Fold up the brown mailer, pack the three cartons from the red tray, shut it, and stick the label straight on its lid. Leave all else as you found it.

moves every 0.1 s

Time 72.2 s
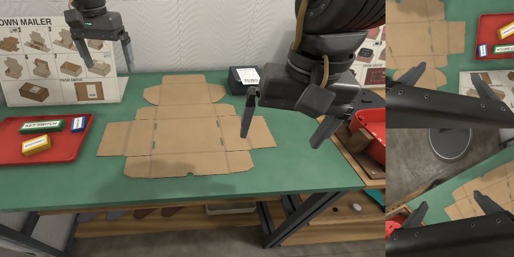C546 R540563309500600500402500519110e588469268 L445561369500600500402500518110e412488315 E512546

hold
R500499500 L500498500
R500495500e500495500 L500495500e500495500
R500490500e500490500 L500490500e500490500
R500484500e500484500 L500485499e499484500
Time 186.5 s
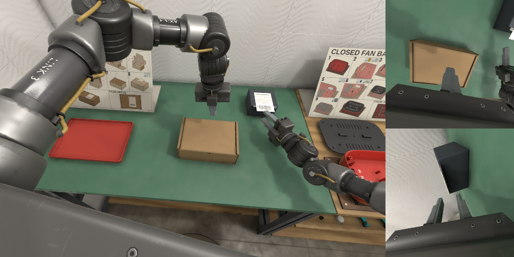C554 R576652383463516592499599483031e626604275 L519631366510599499599490490000e458545347 E514554

hold
hold
hold
hold
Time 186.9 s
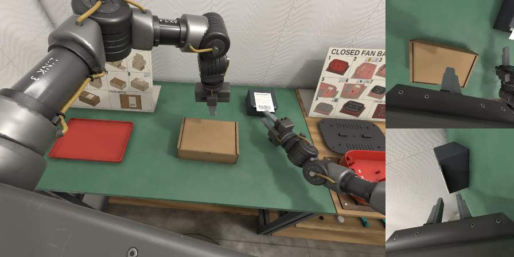C554 R576652383463515592499599483031e626604275 L519631366510599499599490490000e457545347 E514554

R501501513500499500497
R502501524
R502500525
R502499516499500500472
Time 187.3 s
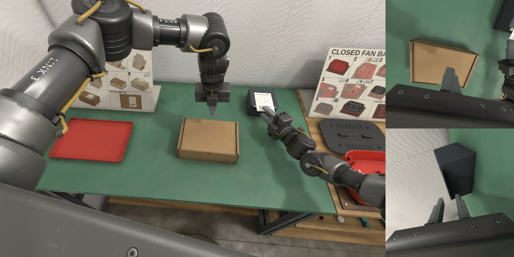C554 R576652390462515591499599483021e622604279 L519631366510599499599490490000e457545347 E514554

R501498507
R501496502500500500500
hold
hold
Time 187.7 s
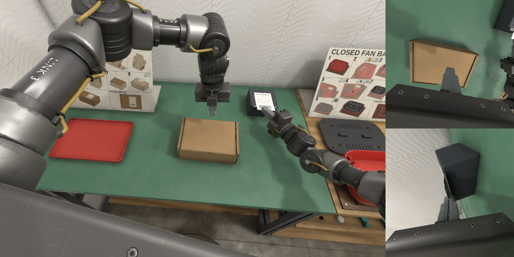C554 R576651392462516591499598483000e621604281 L519631366510599499599490490000e457545347 E514554

R500500499
hold
hold
hold
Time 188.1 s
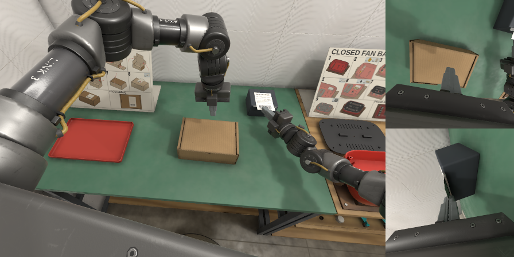C554 R577651392462516591499598483000e621604280 L519631366510599499599490490000e457545347 E514554

R500493500
R500485500
R500476500501500500500
R500470498503500500500
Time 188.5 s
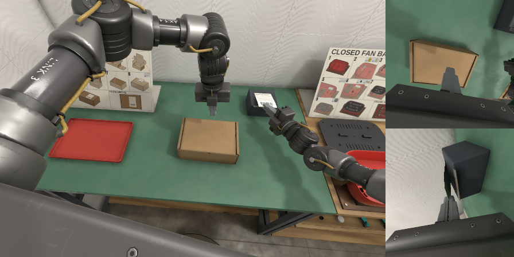C554 R576645392462515591499599483000e624601280 L519631366510599499599490490000e457545347 E514554

R498466495504500500500e515483496
R495466488504500500500
R490474475
R484487460502500500500
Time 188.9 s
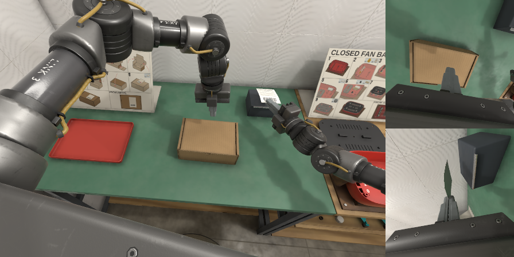C554 R574634384462511592499599487000e631596277 L519632366510599499599490490000e458545347 E514554

R480494450502501500500
R477498445e511509473
R476500445e507511475
R474501447501500500500e503514477
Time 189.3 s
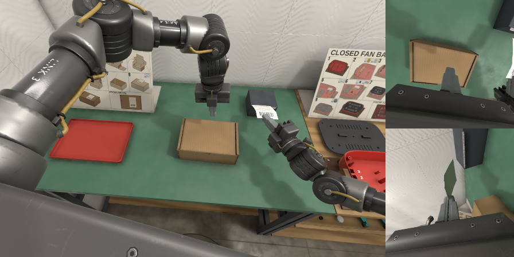C554 R565633363463510592499599489000e636599266 L519632366510599499599490490000e457545348 E514554

R469502453501501500500e495520482
R464502461502501500500e486525489
R456504471
R450506479
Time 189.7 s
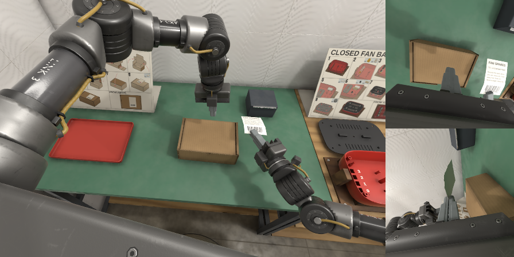C554 R550634348464509593499600490000e632608261 L519632366510599499599490490000e457545348 E514554

R445507487501501500500
R444507492e453533509
R447508496e453528511
R453509499e457523509
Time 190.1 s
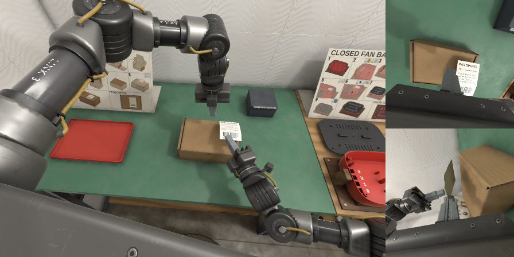C554 R529638344465508593499600491000e614622264 L519632366510599499599490490000e458545347 E514554

R459512501e460520507
R466511503e466514506
R478507502
hold
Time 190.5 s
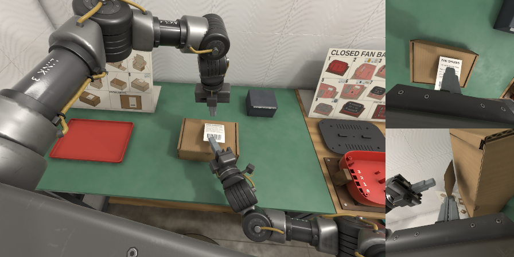C554 R517641345465508593499600491000e601628265 L519632366510599499599490490000e458545347 E514554

hold
hold
hold
hold
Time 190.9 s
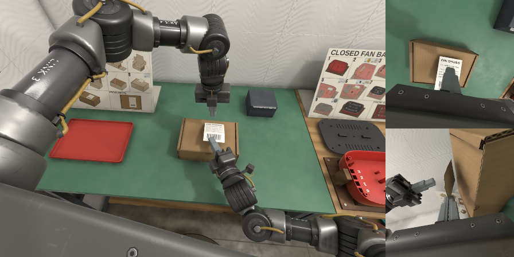C554 R517641345465508593499600491000e600628266 L519632366510599499599490490000e457545347 E514554

R500500500
hold
hold
R502500501
R502500502
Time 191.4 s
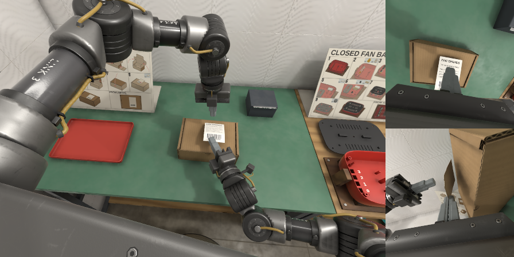C554 R517641345465508593499600491000e601628266 L519632366510599499599490490000e457545347 E514554

R502500504
R502501504 L500502500500500501500
R501504502 L503515500500500503500
R500507500 L506531500501500506500
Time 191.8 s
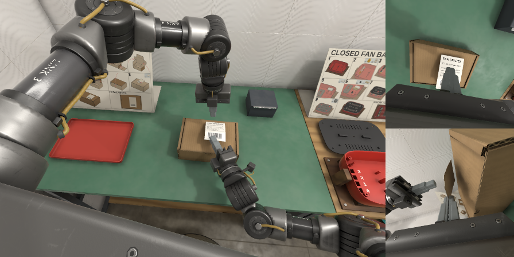C554 R518642346465508593499600491000e602627266 L520634366509600499599491490000e460546347 E514554

R500509499 L508540501501500507500
R501509500 L508538501501500507500
R500507500 L505528502
R499505500 L502517501501500502500
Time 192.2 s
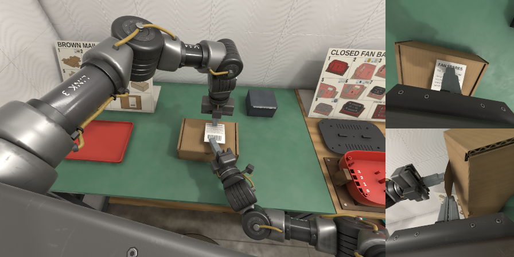C554 R518645346465508593499600491000e600628265 L522649367500600499599500490000e471555343 E514554

R499505500500501500500 L499511502
R500504500500501500510 L500509501
L500506501
R500499497
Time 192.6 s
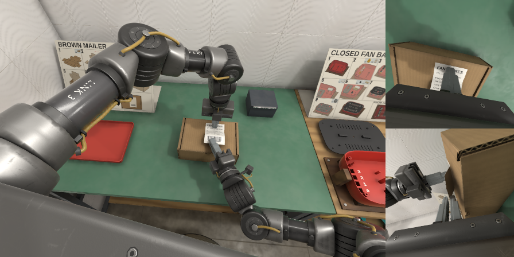C554 R518647347466508594499600491010e600629265 L523652367500600500599500490000e473558343 E514554

R499499486
R497500473e500507486
R495505465494503500500e493512480
R494510467489507500490e483516477
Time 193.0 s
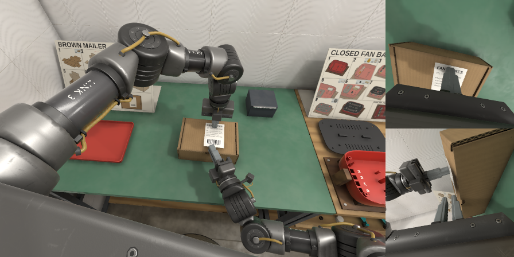C554 R517647337467510594499599489010e599631260 L523652368500600500599500490000e473558343 E514554

R495519479486509500500e476515481
R498526494486510500500
R501523508489509499500
R502515514494507499500 L500503499
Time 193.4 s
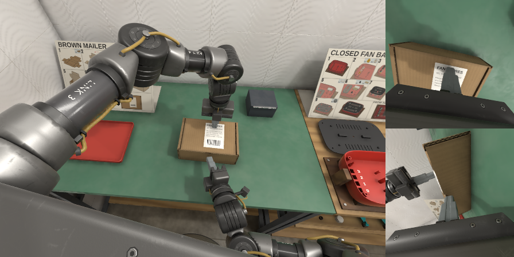C554 R516655333479527594497596471000e591636255 L523652368500600500599500490000e473558343 E514554

R502507511 L500504493
L499504485
L498504478
L497504477
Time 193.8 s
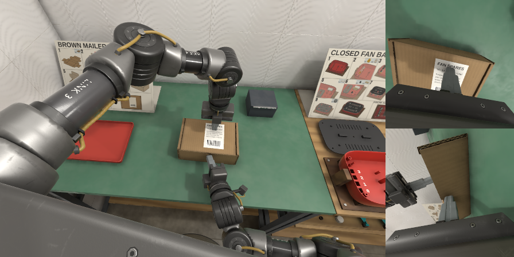C554 R516657335482529594497595470000e588636255 L522652363500600501600500490000e471558344 E514554

R500500502 L497504478
L497504479
L498504478
L498504478
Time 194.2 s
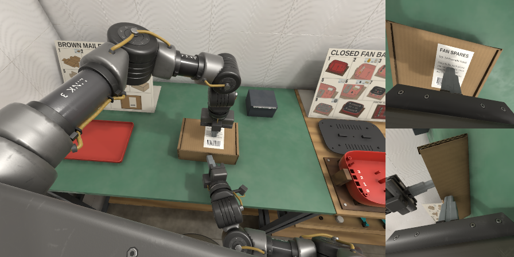C554 R516657335482529594497595470000e588636255 L522652356500600502600500490000e467558345 E514554

L497504477
L497504477
L497504478
L497504479
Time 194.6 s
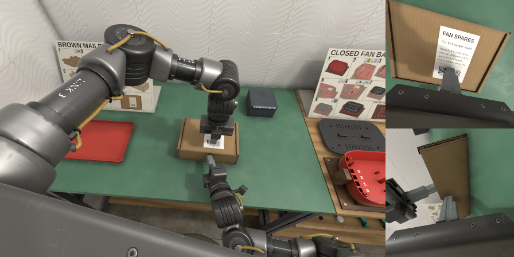C554 R516657335482529594497595470000e588636255 L521652348500600502600500490000e466559345 E514554

L498504486
hold
hold
hold
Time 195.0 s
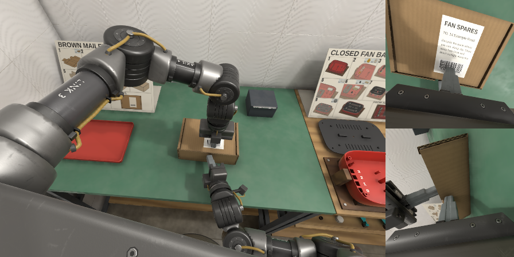C554 R516657335482529594497595470000e588636255 L520652345500600501600500490000e465560345 E514554

R500494491498500500510 L499490498e499486501
R502488480496500500522e499506483 L495476499499500500510e497471503
R511483475496500500500e506508471 L486469503499500500509e485467506
R524481478496500500534e516505471 L474474504499500500519e473477507
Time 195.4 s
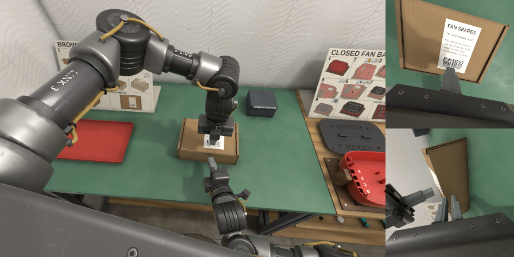C554 R518653329482533593497594466016e589638249 L518645345500600500599500490002e463551346 E514554

R534480483496500501500e528496479 L464480507e465479508
R540481486496500501519e534493481 L459484510500500500521e463475506
R543481487496500501500e537489483 L457485511e460476504
R540482488496500500500e534488486 L458485509500500500511e459482502
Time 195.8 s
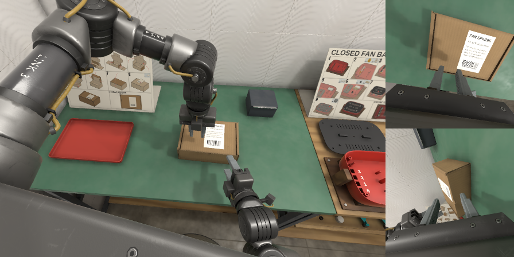C554 R533645323482539590496592460050e602636241 L503638348500600500599500490029e448542348 E514554

R526487491e522491493 L457484508
R510495496 L456484509500500501510
L456485510
L459486510
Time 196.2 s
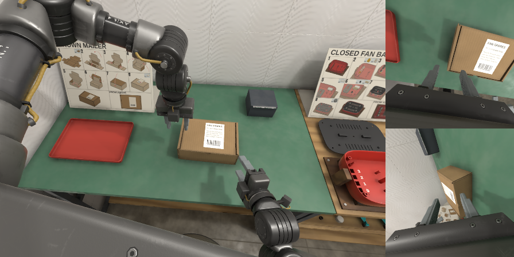C554 R540642321482541590496591458050e608633239 L485631351500600500599500490050e431536348 E514554

L473491506
hold
hold
hold
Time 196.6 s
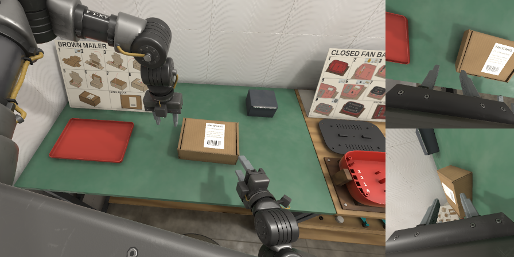C554 R540642321482540590496591458050e608633239 L479629353500600500599500490050e424535347 E514554

hold
hold
hold
R499500500 L499500500
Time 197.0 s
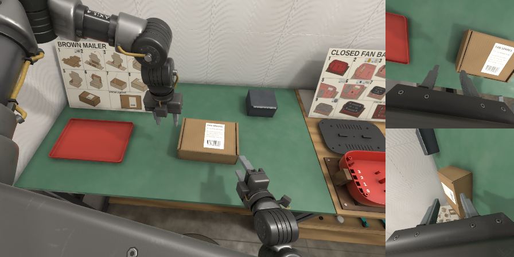C554 R540642321482540590496591458050e608633239 L479629353499600500599501490050e424535346 E514554

hold
hold
hold
hold
